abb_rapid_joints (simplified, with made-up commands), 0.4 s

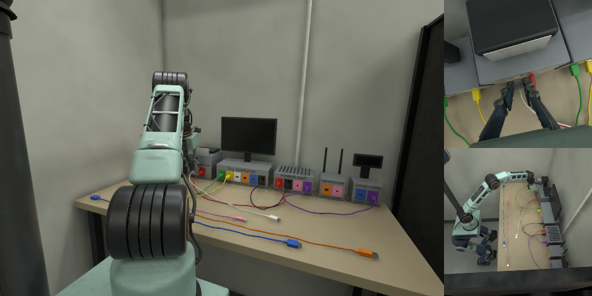R joints -28 48 1 60 -14 54 35, 685 305 64, 36 -1 -93, 0 -100 1, 25. Torso joints 264. Base. Camera -218 -215 363, 91 37 -19, 38 -92 2
MoveAbsJ [-28.3,48.2,1.1,60.1,-13.6,54.1,35.4], v10, fine, tool0;
g_MoveTo 25.0;
Set_torso [263.7];
Set_base [0.0,0.0,0.0];

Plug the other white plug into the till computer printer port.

MoveAbsJ [-28.5,47.5,1.0,60.4,-13.6,54.5,35.4], v10, fine, tool0;
g_MoveTo 24.8;
Set_base [0.1,0.0,0.0];
